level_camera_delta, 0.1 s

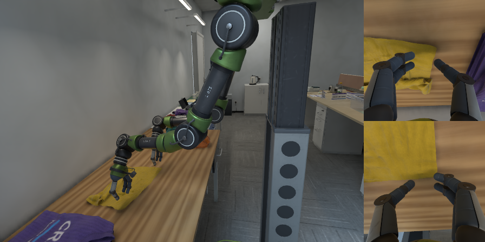R -190 559 1125, -6 100 1, 28 0 96, 38, tips 0 -28 145, 12 27 146, -12 27 147. L -316 559 814, -5 100 1, -41 -1 -91, 39, tips 0 29 146, 12 -27 147, -12 -27 147. Base. Camera 1411, -2 27 96, 100 6 0

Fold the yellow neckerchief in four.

R501516501499498498501t500499500i500500500m500500500 L500516499499502498501t500500500i500500500m500500500 B500500500
